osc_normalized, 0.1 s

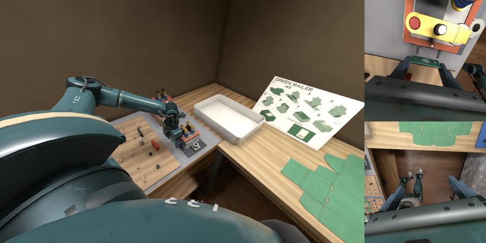R 367 -310 493, 0 0 -100, 0 -100 0, 110. L 398 352 54, 0 1 -100, -27 -96 -1, 70. Base. Head 38 42. Camera 95 52 582, 58 46 -67, 62 -79 0

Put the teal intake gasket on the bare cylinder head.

[0.000, 0.000, 0.000, 0.000, 0.000, 0.000, -1.00, 0.009, -0.002, -0.001, 0.000, 0.000, 0.000, -0.19, 0.000, 0.000, 0.000, 0.000, 0.000]
